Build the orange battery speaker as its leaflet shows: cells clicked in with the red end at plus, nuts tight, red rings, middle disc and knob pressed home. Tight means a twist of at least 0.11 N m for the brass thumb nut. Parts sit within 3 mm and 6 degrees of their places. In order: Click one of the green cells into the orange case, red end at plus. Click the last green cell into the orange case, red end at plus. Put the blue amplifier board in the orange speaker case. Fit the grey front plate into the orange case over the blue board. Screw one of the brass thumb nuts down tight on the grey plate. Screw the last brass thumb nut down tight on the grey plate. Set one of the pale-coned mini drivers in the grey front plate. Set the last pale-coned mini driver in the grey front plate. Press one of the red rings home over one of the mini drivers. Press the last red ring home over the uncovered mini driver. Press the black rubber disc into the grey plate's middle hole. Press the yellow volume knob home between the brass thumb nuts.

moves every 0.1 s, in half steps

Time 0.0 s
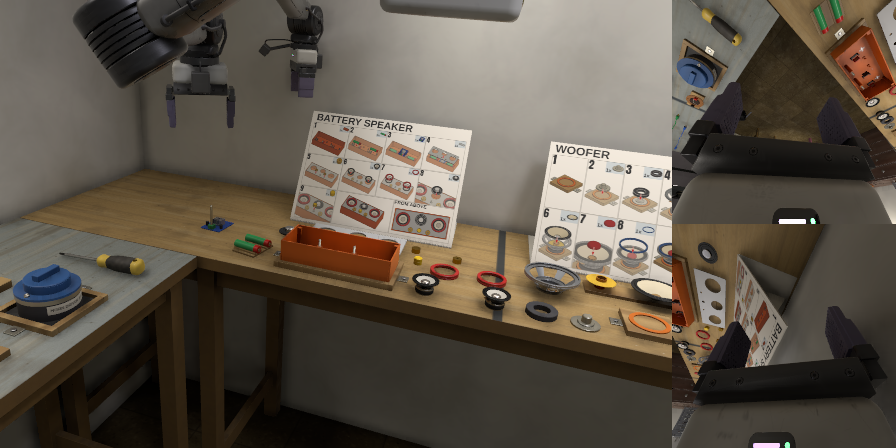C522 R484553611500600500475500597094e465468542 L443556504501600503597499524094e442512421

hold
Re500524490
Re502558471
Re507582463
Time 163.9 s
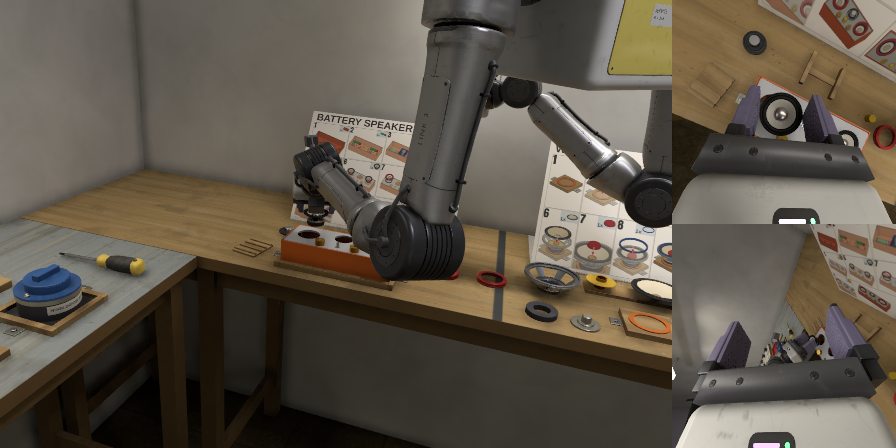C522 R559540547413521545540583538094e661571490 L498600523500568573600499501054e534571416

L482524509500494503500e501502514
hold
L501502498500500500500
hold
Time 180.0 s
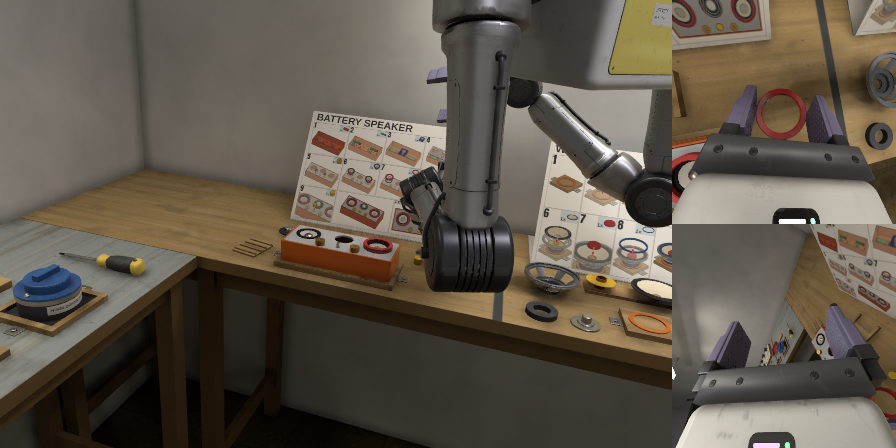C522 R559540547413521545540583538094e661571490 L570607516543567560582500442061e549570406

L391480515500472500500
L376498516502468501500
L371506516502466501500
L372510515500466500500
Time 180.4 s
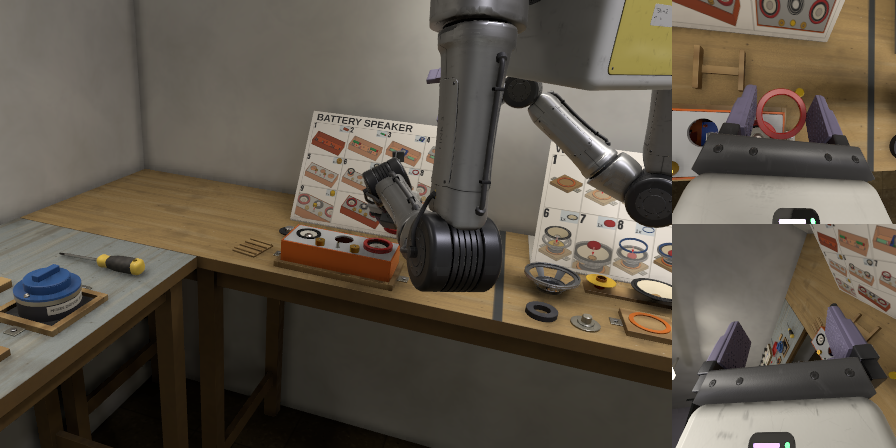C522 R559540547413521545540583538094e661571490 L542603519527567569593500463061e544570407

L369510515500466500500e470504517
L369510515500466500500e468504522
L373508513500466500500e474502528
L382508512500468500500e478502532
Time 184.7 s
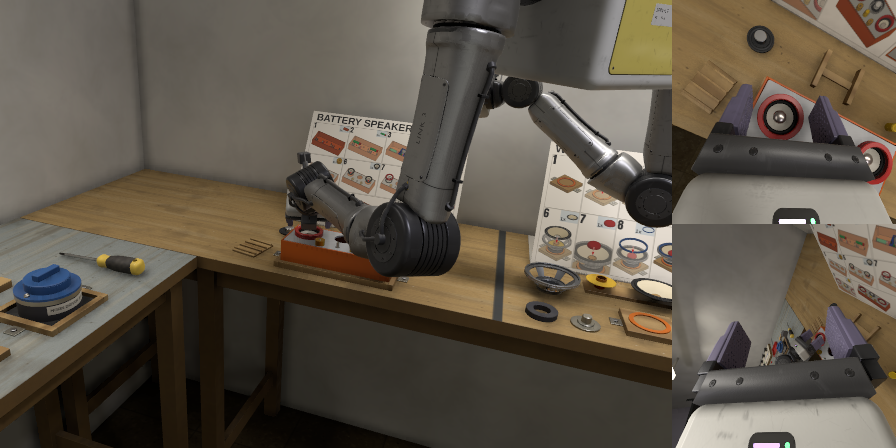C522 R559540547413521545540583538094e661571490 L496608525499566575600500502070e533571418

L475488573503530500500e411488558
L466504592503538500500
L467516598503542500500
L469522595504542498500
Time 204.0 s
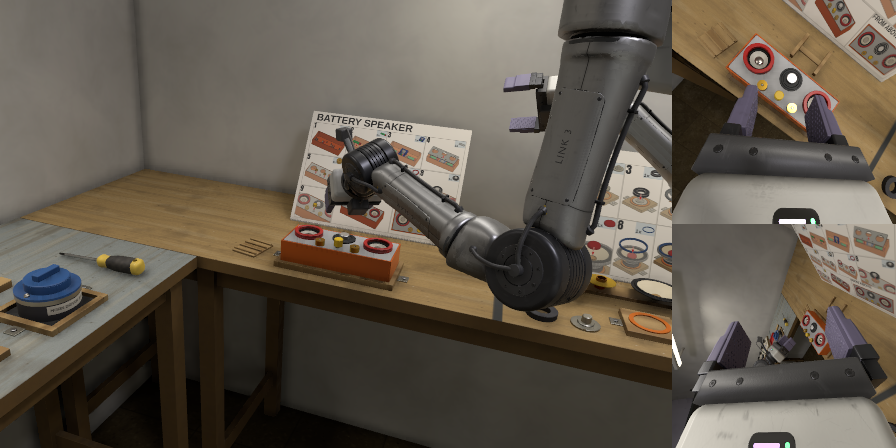C522 R597540535413521545540583538094e698571478 L514588499484564575598500521060e570570400

done
